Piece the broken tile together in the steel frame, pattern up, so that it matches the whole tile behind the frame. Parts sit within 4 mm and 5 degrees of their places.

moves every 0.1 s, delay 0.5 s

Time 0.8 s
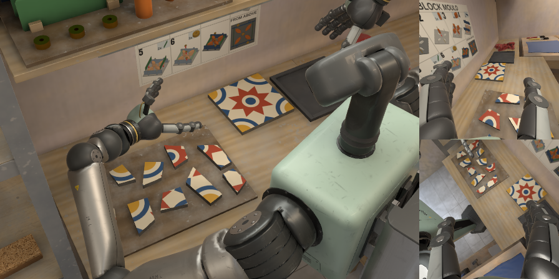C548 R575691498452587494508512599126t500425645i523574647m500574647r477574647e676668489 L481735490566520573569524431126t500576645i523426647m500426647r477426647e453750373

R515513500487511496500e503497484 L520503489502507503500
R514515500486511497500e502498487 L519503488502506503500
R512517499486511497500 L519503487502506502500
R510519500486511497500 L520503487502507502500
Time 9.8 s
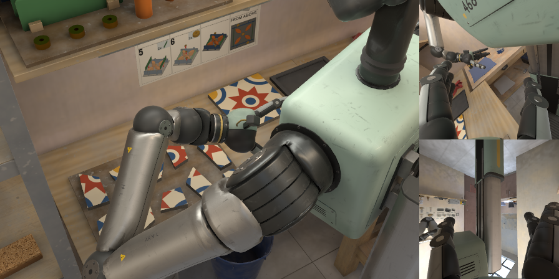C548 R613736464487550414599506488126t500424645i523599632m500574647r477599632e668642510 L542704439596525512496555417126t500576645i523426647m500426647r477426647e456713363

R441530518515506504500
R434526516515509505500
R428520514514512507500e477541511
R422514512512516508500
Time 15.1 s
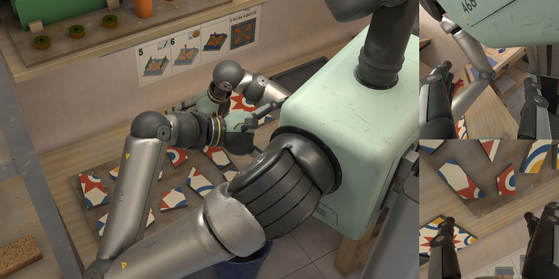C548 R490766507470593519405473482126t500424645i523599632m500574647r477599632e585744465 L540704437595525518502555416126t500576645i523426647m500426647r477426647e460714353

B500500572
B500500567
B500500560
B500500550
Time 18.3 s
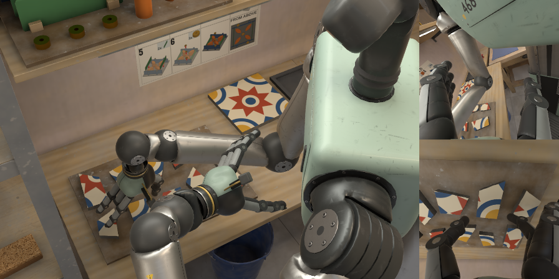C548 R453776449494599509417500444070t500453645i523599633m500540646r477599633e543742460 L526704414573525563543555428126t500576645i523426647m500426647r477426647e496714304

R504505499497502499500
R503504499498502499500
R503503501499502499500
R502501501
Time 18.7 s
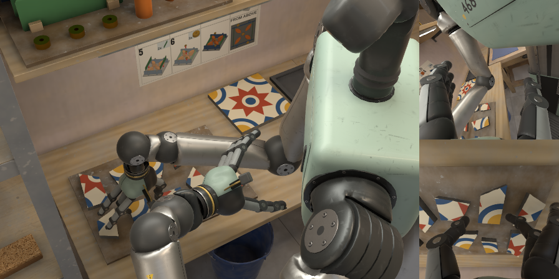C548 R455779448497600505415500447067t500454645i523602629m500539647r477602629e544742458 L526704414573525563543555428126t500576645i523426647m500426647r477426647e496714304

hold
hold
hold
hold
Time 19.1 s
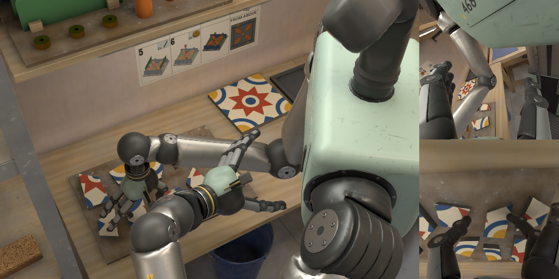C548 R456782448500600501414500450065t500457645i523602629m500540646r477602629e545742456 L526704414573525563543555428126t500576645i523426647m500426647r477426647e496714304

hold
R495494505499501500500
R488490510
R478493517500502500500
R471499522
R477501519500502500500
R488501512500502501500
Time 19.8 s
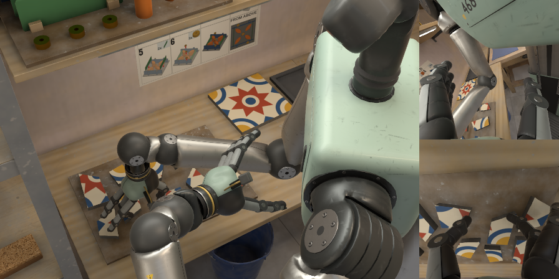C548 R455781449500600500413500451065t500458645i523602629m500540646r477602629e544742456 L526704414573525563543555428126t500576645i523426647m500426647r477426647e496714304

R497500505
hold
R501499500
hold
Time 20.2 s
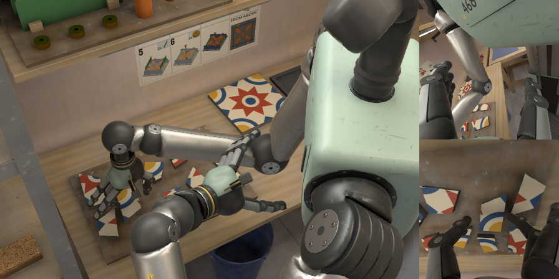C548 R446780456501600500412500452065t500458645i523602629m500540646r477602629e536739457 L526704414573525563543555428126t500576645i523426647m500426647r477426647e496714304

hold
hold
hold
hold
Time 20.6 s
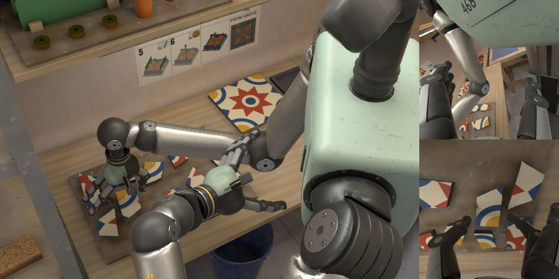C548 R444780457500600500411500454065t500458645i523602629m500540646r477602629e534738458 L527704414573525563543555428126t500576645i523426647m500426647r477426647e496714304

R502502499509506503500t500501500
R502505497517512507500
R503506498516511507500
R502504499510507505500
R502507500505503502500
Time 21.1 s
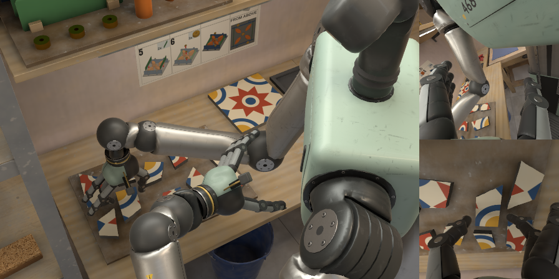C548 R443780457500600500411500454065t500458645i523602629m500540646r477602629e533738459 L526704414573525563543555428126t500576645i523426647m500426647r477426647e496714304

R502510500
R501511500
R501510500
R501507501
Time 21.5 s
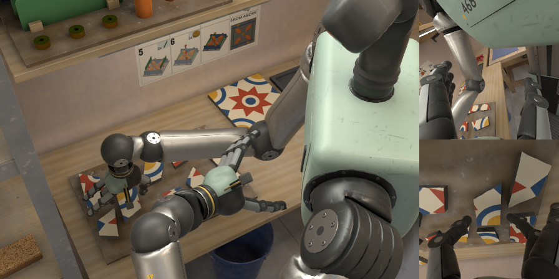C548 R444782457494598519406501465064t500458645i523602629m500540646r477602629e535739469 L526704414573525563543555428126t500576645i523426647m500426647r477426647e496714304

R501504501
hold
R501500500500500501500
hold
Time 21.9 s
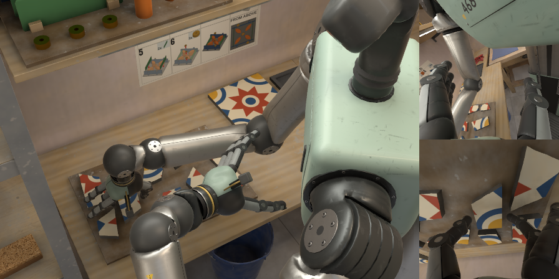C548 R444786457493597523405501468064t500458645i523602629m500540646r477602629e534738472 L526704414573525563543555428126t500576645i523426647m500426647r477426647e496714304

hold
Rt500502500m500498501
Rt500505500m500495500
hold
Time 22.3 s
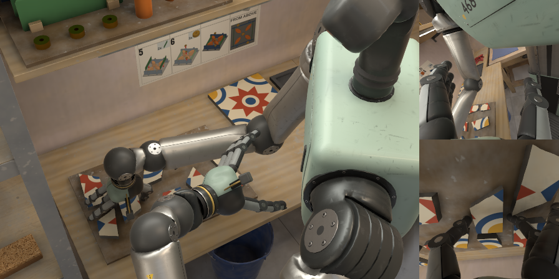C548 R443788457492597523405500468064t500458645i523602629m500540646r477602629e535738472 L526704414573525563543555428126t500576645i523426647m500426647r477426647e496714304

Rt500505500m500495500
Rt500505500m500495500
Rt500500499m500495500
Rt500499500m500495500
Rm500495500
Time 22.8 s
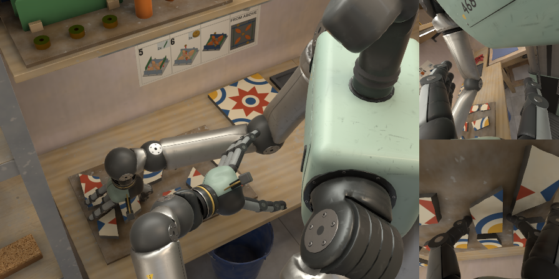C548 R443788457492597523405500468060t500460645i523602629m500538647r477602629e535738472 L526704414573525563543555428126t500576645i523426647m500426647r477426647e496714304

Rm500495500
Rt500503500
Rt500507499i500496504m500491498r500496504
Rt500510498i500494505m500487497r500494505
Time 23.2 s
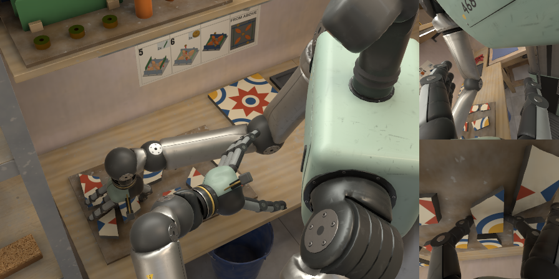C548 R443788457492597523405500468053t500462645i523602629m500533647r477602629e535738472 L526704414573525563543555428126t500576645i523426647m500426647r477426647e496714304

R502499501i500494505r500494505
R502494500t500510498i500494505m500486497r500494505
R501488500t500509499i500494505r500494505
R500483500i500493505r500493505
R501481500
R505483504
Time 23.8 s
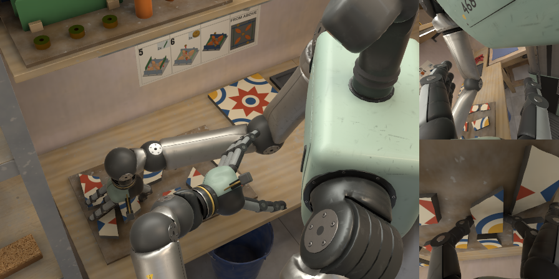C548 R443788457492597523405500468049t500464645i523598633m500531646r477598633e535738472 L526704414573525563543555428126t500576645i523426647m500426647r477426647e496714304

R512485510i500496503r500496503
R525488523500499499500i500495503r500495503
R536490534499498500500i500497502r500496502
R542494539499498500500i500500499r500499500
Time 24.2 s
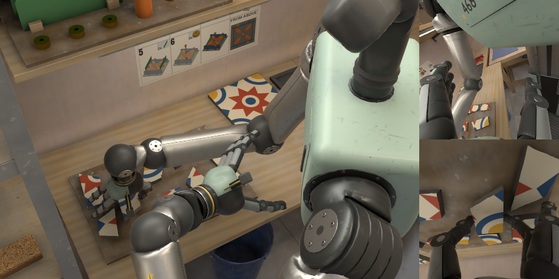C548 R444783457492597523405500468049t500464645i523591639m500531646r477591639e535738472 L526704414573525563543555428126t500576645i523426647m500426647r477426647e496714304

R543497541500498500500i500499500r500499500
R543499542r500497502
R543499542500498499500i500495503r500495502
R542498541500498499500
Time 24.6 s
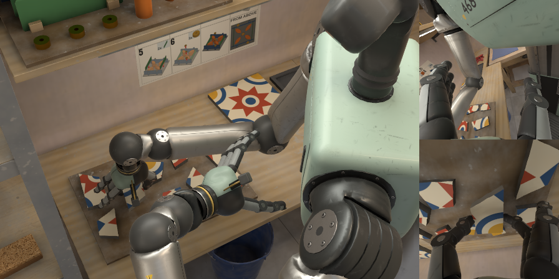C548 R451778464492597523406500467049t500464645i523586642m500531646r477586642e545741475 L526704414574525563543555428126t500576645i523426647m500426647r477426647e496714304

R542498541501498500500
R543499542501498500500r500497501
R543499542
R542498542500499500500
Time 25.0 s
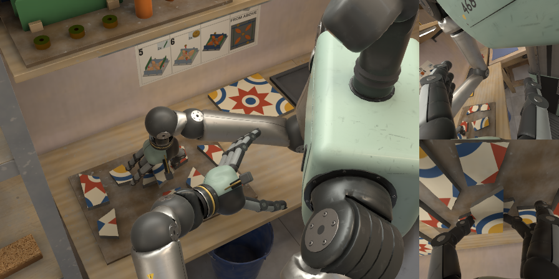C548 R468777481491597522406499465049t500464645i523585642m500531646r477584642e561743478 L526704415573525563543555428126t500576645i523426647m500426647r477426647e496714304

R542498542500498500500
R541498542501498500500
R541498543
R541497544501499501500
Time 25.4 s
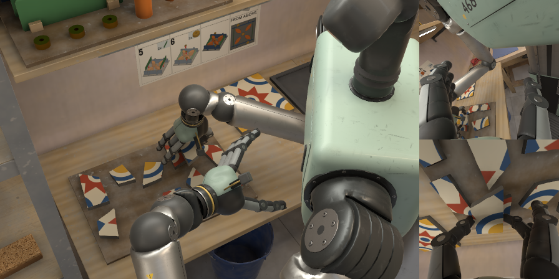C548 R489777502491597522408500462049t500464645i523581644m500531646r477579644e582743471 L526704415573525563543555428126t500576645i523426647m500426647r477426647e496714304

R542497544501498501500
R542498544501498500500
R543498545
R543498544501499499500
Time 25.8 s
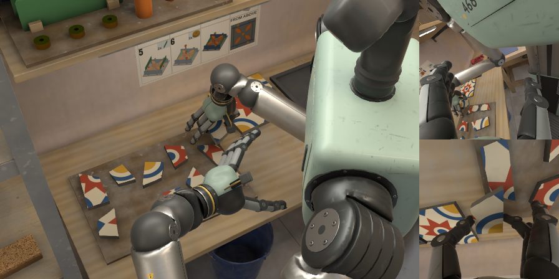C548 R508777521490597521409500459049t500464645i523581644m500531646r477578645e584743456 L526704415573525563543555428126t500576645i523426647m500426647r477426647e496714304

R542498544
R542498545501499500500
R542498544
R542501544500499500500
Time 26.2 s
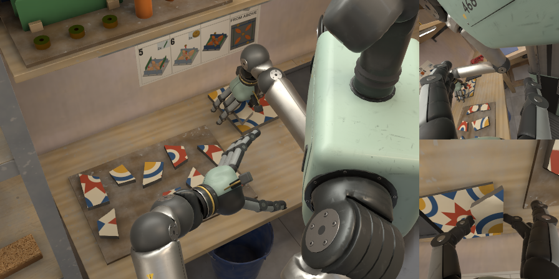C548 R528777540489597521410499457049t500464645i523581644m500531646r477578645e568744449 L526704414573525563543555428126t500576645i523426647m500426647r477426647e496714304

R542505543
R537509537
R529511529501500499500
R518509518
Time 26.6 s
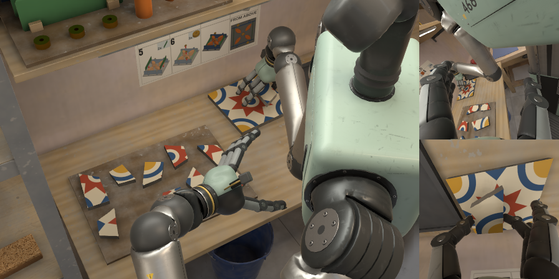C548 R547777559488597521411499455049t500464645i523581644m500531646r477578645e556745462 L526704415573525563543555428126t500576645i523426647m500426647r477426647e496714304

R510504509
R504500503
R501499500
hold
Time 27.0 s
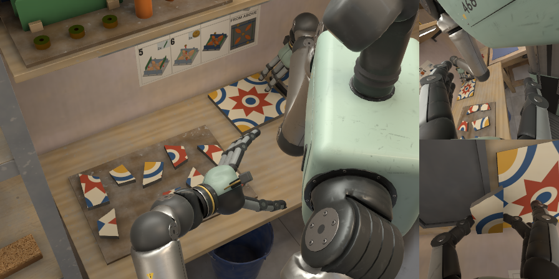C548 R564781576488597521411499454049t500464645i523581644m500531646r477578645e556743479 L526704415573525563543555428126t500576645i523426647m500426647r477426647e496714304

hold
hold
hold
hold
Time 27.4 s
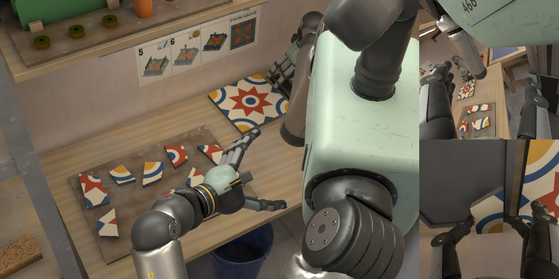C548 R568784580489597521411500454049t500464645i523581644m500531646r477578645e557742481 L526704415573525563543555428126t500576645i523426647m500426647r477426647e496714304

R500498498
hold
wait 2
R497500497
R494502496499500500500
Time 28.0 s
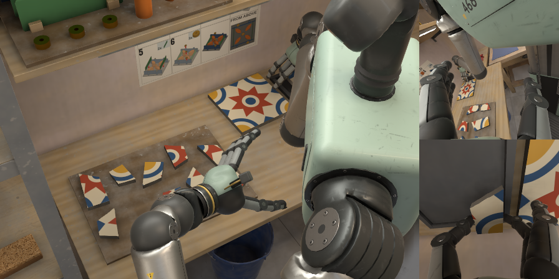C548 R567784580489597521411500454049t500464645i523581644m500531646r477578645e557742481 L526704415573525563543555428126t500576645i523426647m500426647r477426647e496714304

R496505497
R499506499
R501506499
R501506499
R502506500498500504500
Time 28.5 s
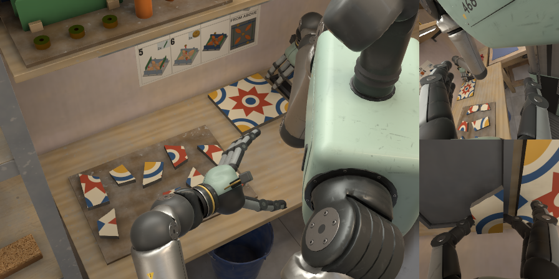C548 R566784579489597521411500454049t500464645i523581644m500531646r477578645e557742481 L526704415573525563543555428126t500576645i523426647m500426647r477426647e496714304

R503505501497500508500
R503503501497500508500
R502502500497500505500
R502500499
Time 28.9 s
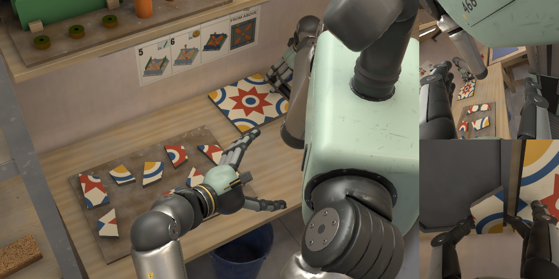C548 R565788579489597520411499454049t500464645i523581644m500531646r477578645e557743480 L526704415573525563543555428126t500576645i523426647m500426647r477426647e496714304

hold
hold
hold
Rt500507499m500490498
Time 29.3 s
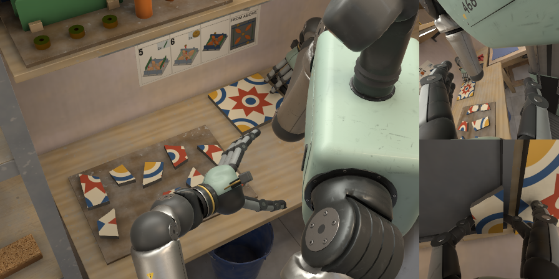C548 R566790579479596516412488454049t500464645i523581644m500531646r477578645e552740485 L526704415573525563543555428126t500576645i523426647m500426647r477426647e496714304

Rt500502500m500496500
R501498499t500499500m500501500
R501497499
R501496499t500499500
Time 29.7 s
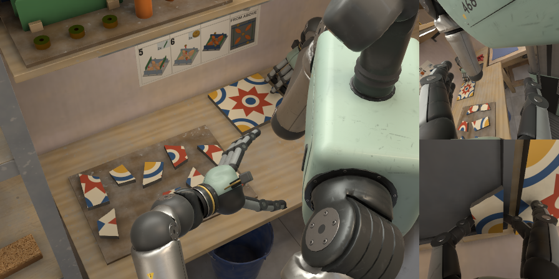C548 R566790579479596516412488454049t500464645i523581644m500531646r477578645e552740486 L526704415573525563543555428126t500576645i523426647m500426647r477426647e496714304

Rt500499500m500501500
Rt500497500m500503500
hold
Rt500498500i500504498m500503500r500505498
Rt500500499i500512493r500514492
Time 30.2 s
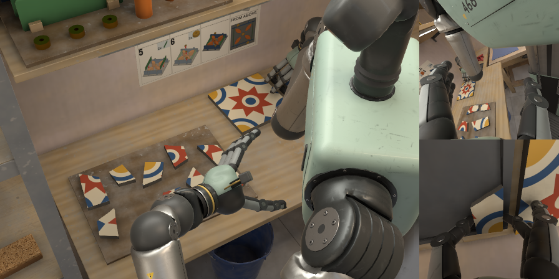C548 R566790579479596516412488454052t500463645i523581644m500532647r477578645e552740486 L526704415573525563543555428126t500576645i523426647m500426647r477426647e496714304

R501498499t500500499i500516490m500503500r500517491
R500492499t500499500i500513491r500516490
R499486499t500499500i500510492r500512491
R495483495502500498500i500507494r500505495
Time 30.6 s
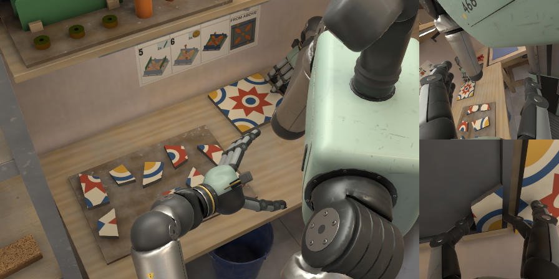C548 R566789579479596516412488454055t500461645i523581644m500534646r477578645e552740486 L526704415573525563543555428126t500576645i523426647m500426647r477426647e496714304

R489483488502500496500i500504497r500504496
R475486476502500494500i500504496
R463490466502500494500
R456495459500501495500r500504497
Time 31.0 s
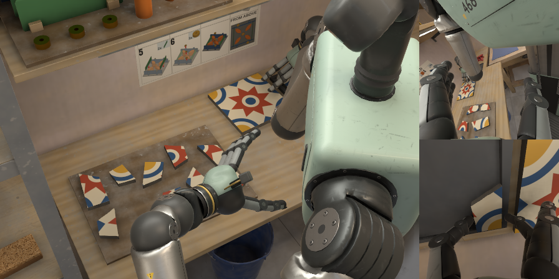C548 R566787579479596516412488454059t500461645i523596635m500537646r477597634e551740486 L526704415573525563543555428126t500576645i523426647m500426647r477426647e496714304

R454498458499502496500
R455501458498502498500
R455501458496502499500r500504496
R455501459496502499500
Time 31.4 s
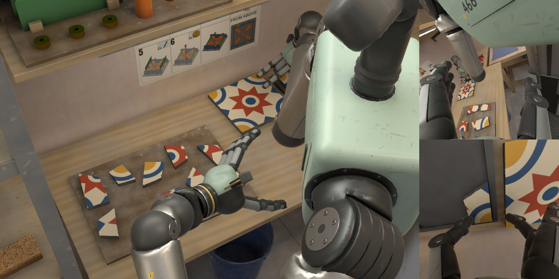C548 R558781572486597519411496454059t500460645i523601631m500537646r477597634e554743473 L526704415573525563543555428126t500576645i523426647m500426647r477426647e496714304

R455501459496502499500r500504497
R456501459495502499500r500502498
R456500460495502499500r500504497
R456500459496502499500
